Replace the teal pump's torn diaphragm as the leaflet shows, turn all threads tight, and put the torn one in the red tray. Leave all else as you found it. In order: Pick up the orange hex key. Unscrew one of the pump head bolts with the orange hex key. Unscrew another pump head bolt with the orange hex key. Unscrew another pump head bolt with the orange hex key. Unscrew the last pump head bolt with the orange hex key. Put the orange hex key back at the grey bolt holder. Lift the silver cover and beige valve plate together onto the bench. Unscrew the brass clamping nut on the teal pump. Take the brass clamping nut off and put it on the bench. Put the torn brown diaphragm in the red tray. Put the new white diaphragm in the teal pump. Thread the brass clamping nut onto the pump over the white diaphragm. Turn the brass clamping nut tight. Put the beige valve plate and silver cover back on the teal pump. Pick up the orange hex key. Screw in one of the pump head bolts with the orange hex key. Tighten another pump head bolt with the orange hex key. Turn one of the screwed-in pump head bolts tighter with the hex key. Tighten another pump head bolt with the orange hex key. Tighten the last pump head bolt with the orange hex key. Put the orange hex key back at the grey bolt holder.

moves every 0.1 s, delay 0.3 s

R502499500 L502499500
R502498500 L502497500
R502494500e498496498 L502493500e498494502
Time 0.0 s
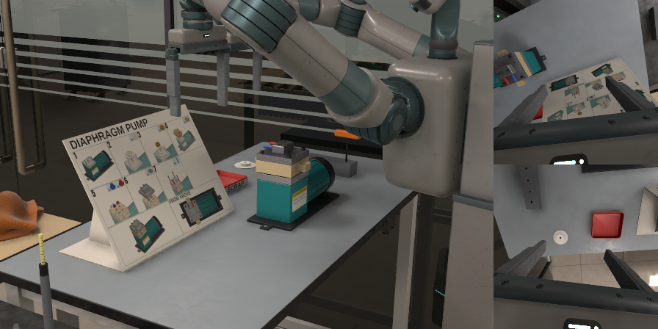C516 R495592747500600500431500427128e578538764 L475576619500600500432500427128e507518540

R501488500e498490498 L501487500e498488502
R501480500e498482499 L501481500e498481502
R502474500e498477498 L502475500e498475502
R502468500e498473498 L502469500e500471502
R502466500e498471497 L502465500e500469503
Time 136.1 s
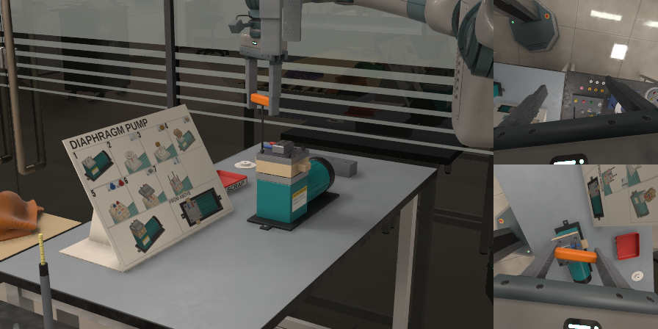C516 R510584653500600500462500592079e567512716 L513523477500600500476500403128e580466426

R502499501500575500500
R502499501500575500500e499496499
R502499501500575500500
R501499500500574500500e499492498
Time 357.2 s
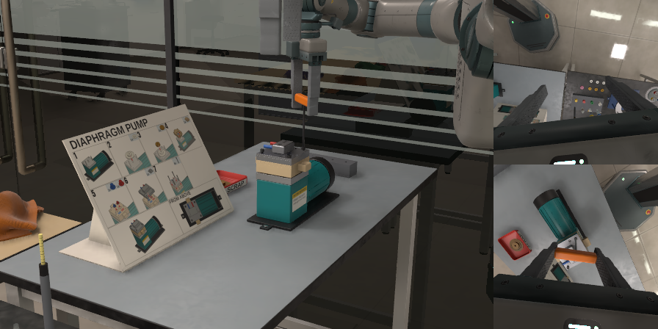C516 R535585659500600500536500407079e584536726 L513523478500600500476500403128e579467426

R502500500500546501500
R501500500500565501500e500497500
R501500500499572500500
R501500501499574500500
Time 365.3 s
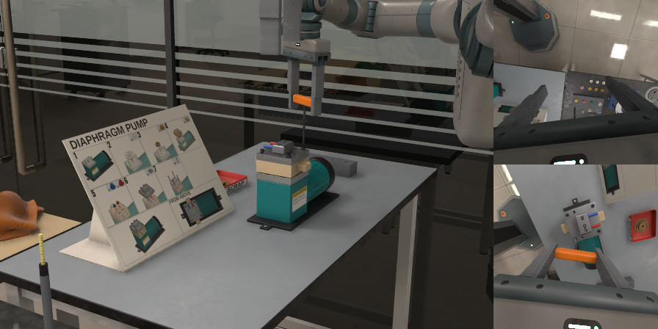C516 R535586659500600500465500594079e584536726 L513523478500600500476500403128e579466426

R501500500499575500500e500498500
R501500500499574500500
R501500499500574500500
R501500499500574500500
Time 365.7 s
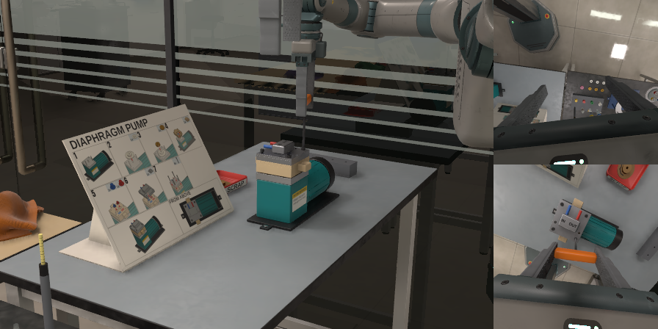C516 R535586659500600500545500589079e584536726 L513523478500600500476500403128e579466426

R501500499500575500500
R501500500499571500500
R501497500499552500500
R501494500499526500500
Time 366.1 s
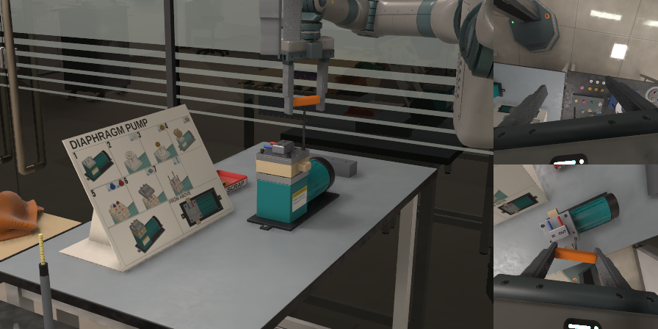C516 R535586659500600501596500528079e584535726 L513523478500600500476500403128e579467426

R501493500500489500500e499495500
R501494500500459500500e499494500
R501497500500438500500
R501499500500429500500
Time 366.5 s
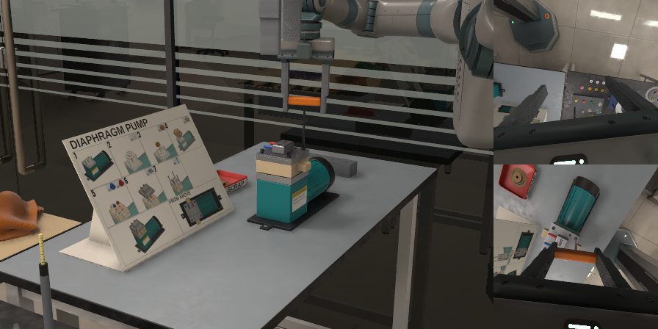C516 R535585659500600500597500476079e584535726 L512523478500600500476500403128e579467426

R501499500500426501500
R501499500500426501500
R502499501500426501500
R502499501501426500500e500500500
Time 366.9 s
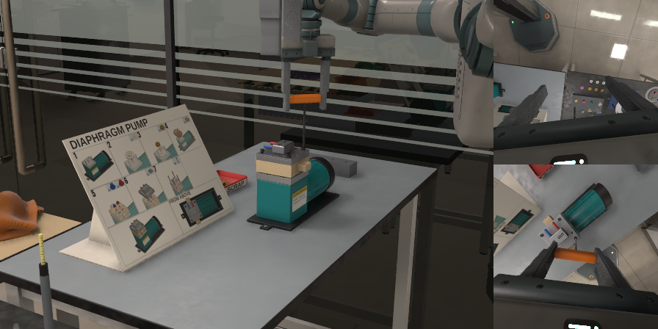C516 R535584659500600500592500539079e584535726 L513523478500600500476500403128e579466426

R502499501501426500500
R501499500501425500500
R501500500500425500500
R501499500500425500500
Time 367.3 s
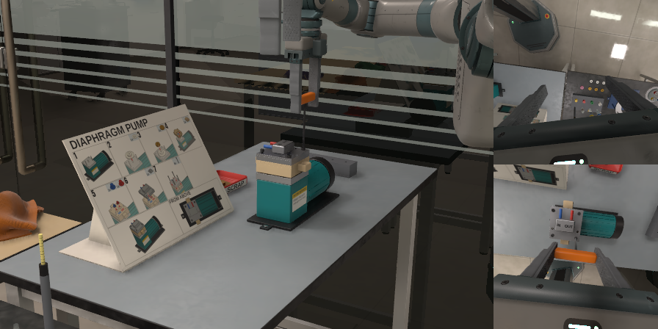C516 R535584659500600500535500594079e584535726 L513523478500600500476500403128e579466426

R501499500500426500500
R501499500500426500500e499500500
R501499500500425500500
R501499500500425500500
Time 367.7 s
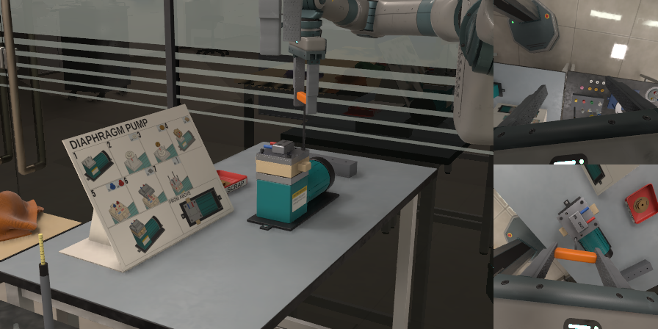C516 R535584659500600500455499589079e584536726 L512523478500600500476500403128e579466426

R501499500500425500500
R501499500500426500500
R501499500500426500500e499501499
R501499500501425500500
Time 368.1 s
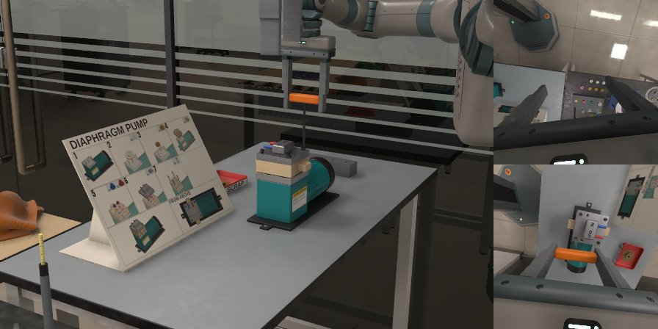C516 R535584659500600500404500528079e584536726 L513523478500600500476500403128e579466426

R501499500501425500500
R501500500501425500500e499493501
R501499500500425500500e501488502
R501499500500426500500
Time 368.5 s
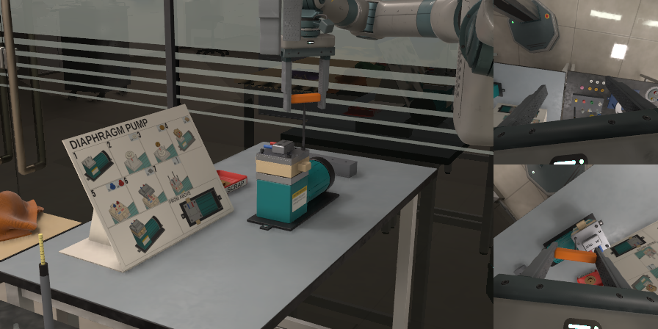C516 R535584659500600500414500449079e584537725 L513523478500600500476500403128e579466426

R501498500500426500500
R501500500500429500500e500499500
R501501501501448500500
R501503501
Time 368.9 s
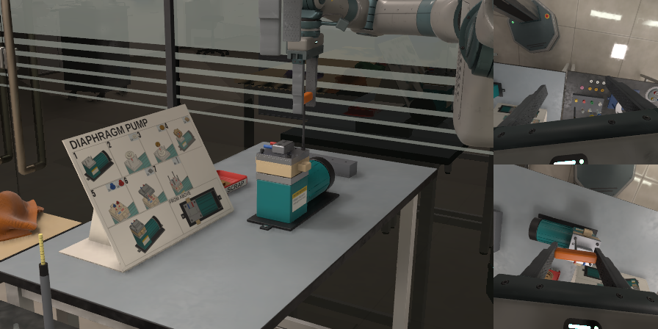C516 R535584659500600500480500402079e584534726 L513523478500600500476500403128e579466426

R501504500500488501500
R502504500
hold
R501502500
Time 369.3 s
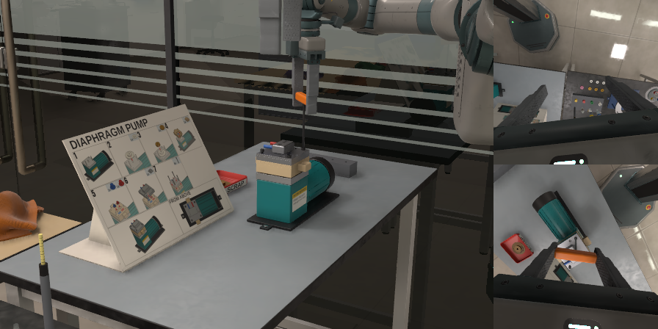C516 R535585659500600501533501406079e584534726 L513523478500600500476500403128e579466426

R501500500500500500500
hold
hold
R501500500500522500500
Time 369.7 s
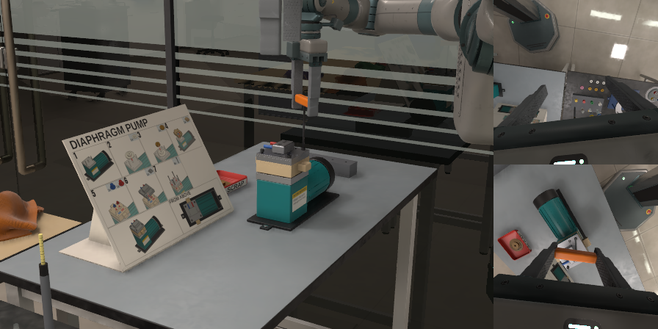C516 R535586659499600500535500406079e585534726 L513523478500600500476500403128e579466426

R501500500500545500500
R501500500499563500500
R501500500499570500500e500500500
R501500500499572501500
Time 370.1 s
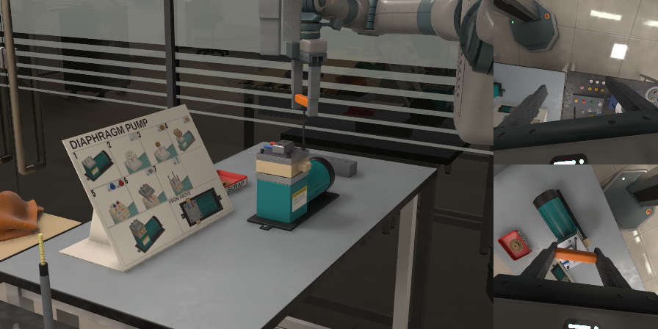C516 R535586659500600500526501403079e584535726 L513523478500600500476500403128e579466426

R501500500499572501500
R501500500499572501500
R501500500499573500500e500498500
R501500500499573500500
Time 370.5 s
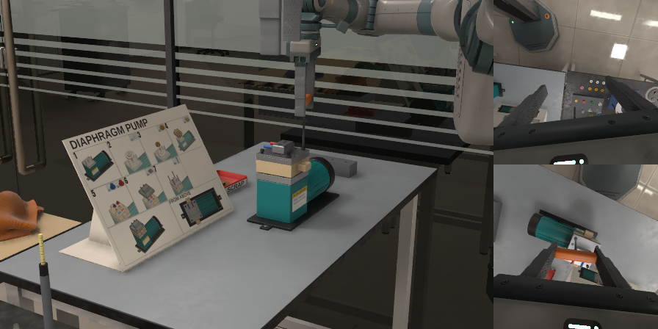C516 R535586659500600500452500412079e584535726 L513523478500600500476500403128e579466426

R501500500499573500500
R501500500499573500500
R501500500499573501500
R501500500500573501500e500499500
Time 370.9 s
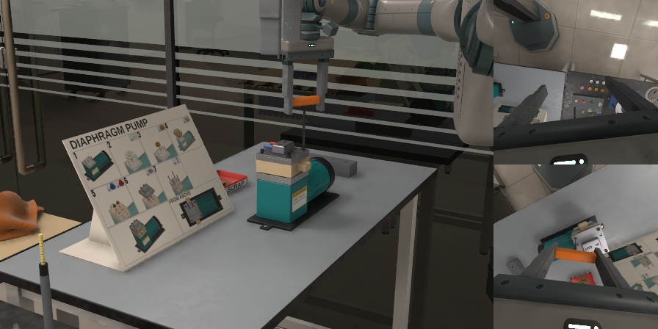C516 R535586659500600500404500473079e584534726 L513523478500600500476500403128e579466426

R501500500500572501500
R501500500500572500500
R501500500499573500500e500498500
R501500500499573501500
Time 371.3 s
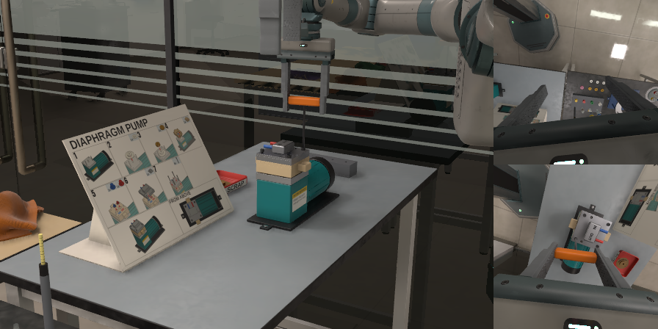C516 R535586659500600500414500551079e585534726 L513523478500600500476500403128e579466426

R501500500499573501500
R501500500500573501500
R501500500500569500500
R501500500500550500500
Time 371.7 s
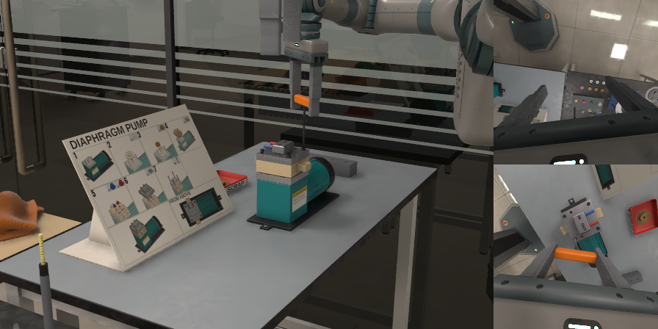C516 R535586659500600500477500597079e585533726 L513523478500600500476500403128e579466426

R501500500500529500500
hold
hold
hold
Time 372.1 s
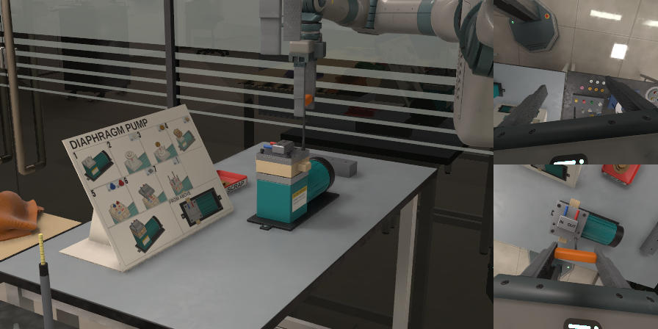C516 R535586659500600500544500590079e584534726 L513523478500600500476500403128e579466426

hold
R501500500500511501500e500497500
R501500500500521501500
R501500500500521501500
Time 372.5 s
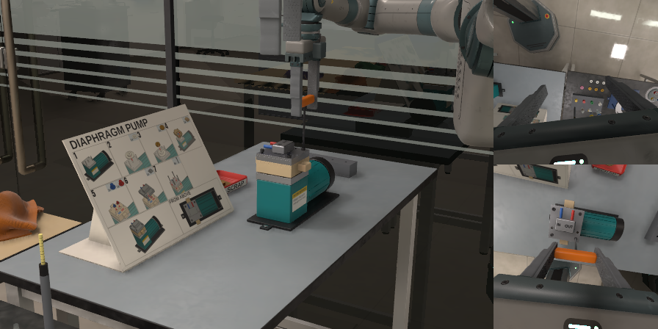C516 R535586659500600500549500587079e584534726 L513523478500600500476500403128e579466426

hold
hold
R501500500500502500500
hold
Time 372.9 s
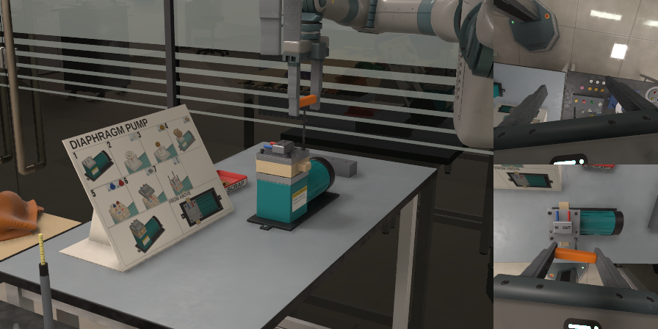C516 R535586659500600501564500576079e585533726 L513523478500600500476500403128e579466426

hold
R501500500500512500500
R501500500499522501500
R501500500499522501500
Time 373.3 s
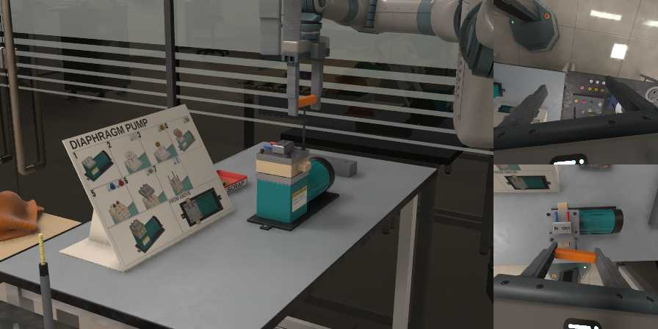C516 R535586659500600501566500575079e584533726 L513523478500600500476500403128e579466426

hold
R501500500500506500500
hold
hold
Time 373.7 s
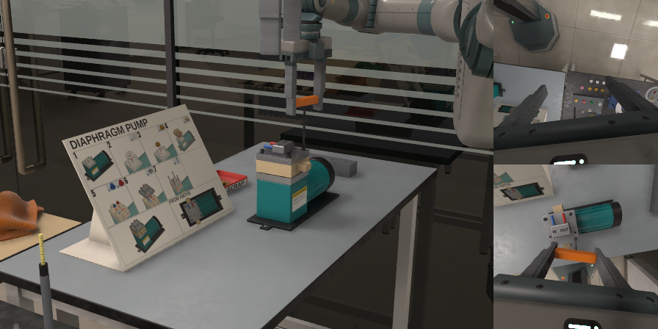C516 R535586659500600500579500562079e585533726 L513523478500600500476500403128e579466426

hold
R501500500500512501500
R501500500500522501500
R501500500500522501500
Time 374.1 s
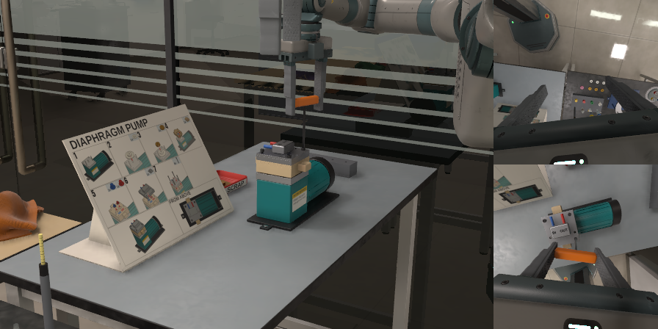C516 R535586659500600500580500560079e585533726 L513523478500600500476500403128e579466426

R501500500500515500500
hold
hold
hold
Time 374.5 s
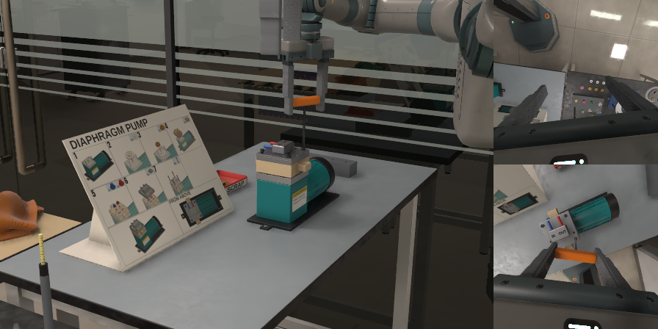C516 R535586659500600500590500544079e585533726 L513523478500600500476500403128e579466426

hold
R501500500500513501500
R501500500500522501500
R501500500500522501500
hold
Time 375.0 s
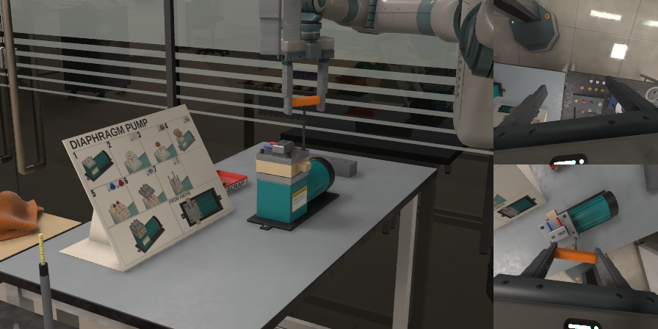C516 R535586659500600500591500541079e585533726 L513523478500600500476500403128e579466426

R501500500500507500500
hold
hold
hold
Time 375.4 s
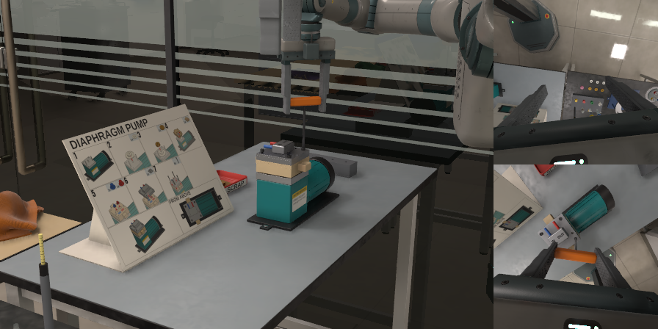C516 R535586659500600500597500524079e585533726 L513523478500600500476500403128e579466426

R501500500500494501500
R501499500500488501500
R501494500500487501500e500495500
R499488498500490500500
R488480489500488500500
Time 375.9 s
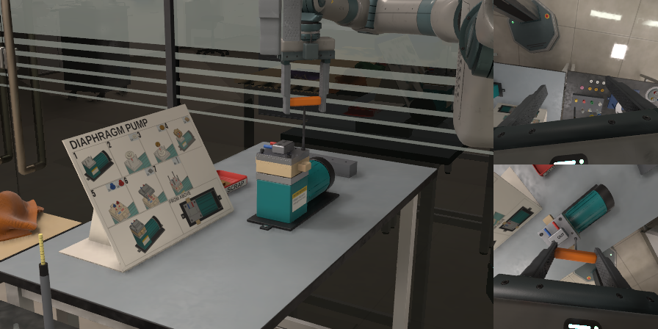C516 R535586659500600500597500526079e585534726 L513523478500600500476500403128e579466426

R474476478500484500500
R459480470500479500500e451485474
R449489470500476500500e449483470
R444503486500476501500e462490476
